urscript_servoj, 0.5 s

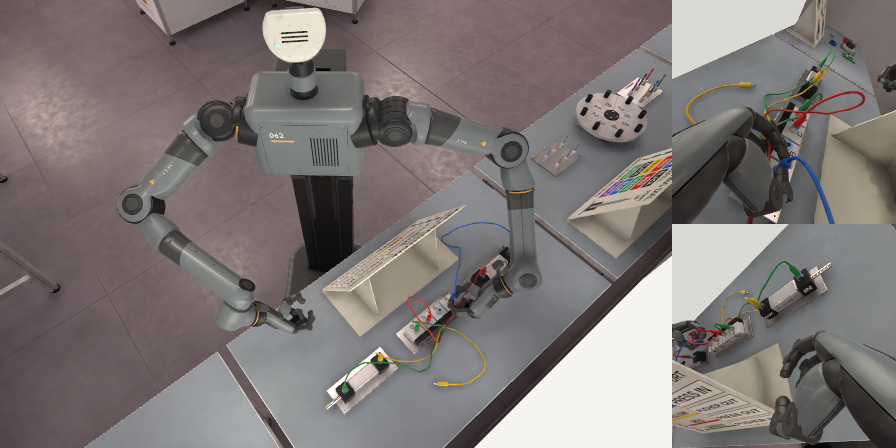R joints 48 54 -70 103 115 -48 48, 424 3 146, -73 63 -27, 60 40 -69, 12, tips 17 27 108, 26 66 109, 6 44 75, -13 40 66. L joints 4 83 -57 72 -14 61 127, 358 413 80, -39 -74 -55, -92 25 31, 0, tips 15 -35 107, 25 -55 110, 6 -45 63, -14 -43 57. Torso joints 810. Base. Camera 893 156 1314, -53 -7 -84, -6 100 -4
servoj([0.8455, 0.9348, -1.2226, 1.7980, 2.0118, -0.8350, 0.8312]) # right
rq_move(224) # right
set_thumb([0.017, 0.027, 0.108]) # right
set_index([0.026, 0.066, 0.109]) # right
set_middle([0.006, 0.044, 0.075]) # right
set_ring([-0.013, 0.040, 0.066]) # right
servoj([0.0633, 1.4414, -0.9998, 1.2482, -0.2440, 1.0601, 2.2252]) # left
rq_move(255) # left
set_thumb([0.015, -0.035, 0.107]) # left
set_index([0.025, -0.055, 0.110]) # left
set_middle([0.006, -0.045, 0.063]) # left
set_ring([-0.014, -0.043, 0.057]) # left
set_torso([0.810])
set_base([0.000, 0.000, 0.0000])

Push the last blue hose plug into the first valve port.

servoj([0.8476, 0.9308, -1.2235, 1.7940, 2.0108, -0.8360, 0.8334]) # right
rq_move(223) # right
set_index([0.025, 0.066, 0.109]) # right
set_ring([-0.013, 0.041, 0.066]) # right
servoj([0.0182, 1.5067, -0.9645, 1.3509, -0.2509, 0.9285, 2.1844]) # left
set_thumb([0.021, -0.054, 0.097]) # left
set_index([0.024, -0.037, 0.096]) # left
set_ring([-0.014, -0.043, 0.056]) # left
set_base([0.000, 0.000, -0.0005])
